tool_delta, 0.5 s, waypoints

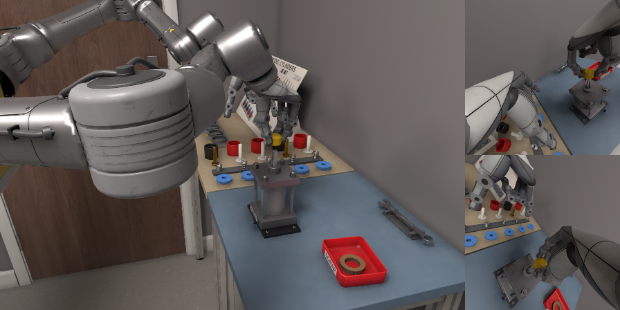R 89 284 710, 1 100 0, 74 0 67, 20, tips 15 31 134, 26 67 135, 7 67 135, -11 47 60. L 43 273 854, 0 98 -20, -100 0 -3, 73, tips 9 10 133, 16 -112 134, 7 -47 80, -11 -43 71. Base. Camera 500, -1 42 91, 100 2 0

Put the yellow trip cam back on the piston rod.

R500500513500500500485t499520494i498490496m499490496r500500500 L500500500500500500499t500500500i500500500m500500500r500500500 B500500500
